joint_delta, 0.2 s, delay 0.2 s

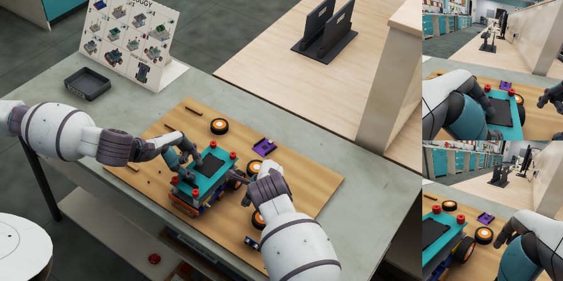R joints 133 55 -88 109 70 -53 62, 827 -139 851, 3 35 -94, 99 10 6, 49, tips 21 11 153, 21 105 154, 9 54 92. L joints 132 50 -88 125 46 -63 119, 763 25 887, 23 -62 -75, -95 -32 -3, 15, tips 22 -33 153, 23 -83 155, 9 -54 93. Torso joints 199. Base. Camera 111 -545 1905, 54 42 -72, 61 -79 0

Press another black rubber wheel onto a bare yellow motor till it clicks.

R577446426539384310438501t500501500i500499500m500500500 L497497496492511501495506t500500500i496490501m500500500 T498 B500500500
